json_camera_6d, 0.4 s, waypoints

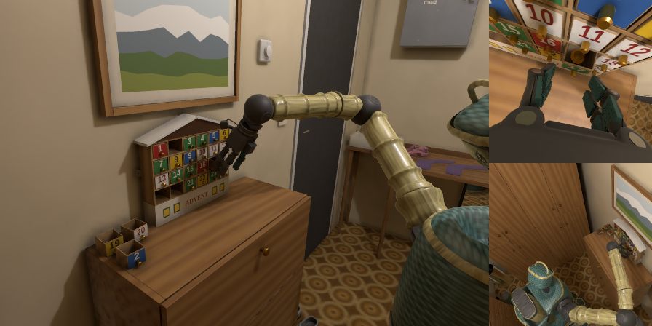R -58 8 990, -43 71 55, 59 -24 77, 61. Camera 468, 3 -95 -32
{"arm": {"position": [-0.058, 0.008, 0.990], "rotation": [-0.684, -0.658, 0.315, 0.588, -0.242, 0.772], "gripper": 0.061}}

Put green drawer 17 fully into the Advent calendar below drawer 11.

{"arm": {"position": [-0.059, 0.008, 0.990], "rotation": [-0.682, -0.657, 0.323, 0.595, -0.240, 0.767], "gripper": 0.029}}
